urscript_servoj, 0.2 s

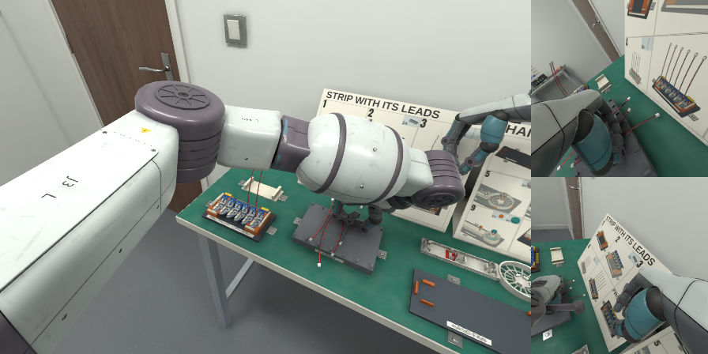R joints 91 60 -40 93 84 -84 13, 764 -380 197, -24 20 -95, 94 31 -17, 15, tips 21 40 153, 30 75 154, 6 75 154. L joints 121 -2 -105 83 70 -105 144, 714 -169 19, 0 0 -100, -51 -86 0, 0, tips 24 -49 133, 28 -66 135, 9 -54 93. Torso joints 367. Base. Camera 242 9 530, 79 8 -61, 10 -100 0
servoj([1.5919, 1.0398, -0.6973, 1.6234, 1.4735, -1.4631, 0.2261]) # right
rq_move(224) # right
set_thumb([0.021, 0.040, 0.153]) # right
set_index([0.030, 0.075, 0.154]) # right
set_middle([0.006, 0.075, 0.154]) # right
servoj([2.1163, -0.0295, -1.8339, 1.4498, 1.2154, -1.8386, 2.5139]) # left
rq_move(255) # left
set_thumb([0.024, -0.049, 0.133]) # left
set_index([0.028, -0.066, 0.135]) # left
set_middle([0.009, -0.054, 0.093]) # left
set_torso([0.367])
set_base([0.000, 0.000, 0.0000])

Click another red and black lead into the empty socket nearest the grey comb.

servoj([1.6051, 1.0395, -0.6939, 1.6239, 1.4761, -1.4729, 0.2288]) # right
rq_move(225) # right
set_thumb([0.022, 0.040, 0.153]) # right
set_index([0.030, 0.076, 0.155]) # right
set_middle([0.006, 0.075, 0.155]) # right
servoj([2.1406, -0.0294, -1.8374, 1.4589, 1.2364, -1.8382, 2.5169]) # left
set_thumb([0.025, -0.052, 0.131]) # left
set_index([0.029, -0.063, 0.134]) # left
set_middle([0.009, -0.054, 0.091]) # left
set_torso([0.361])
set_base([0.000, 0.000, 0.0001])
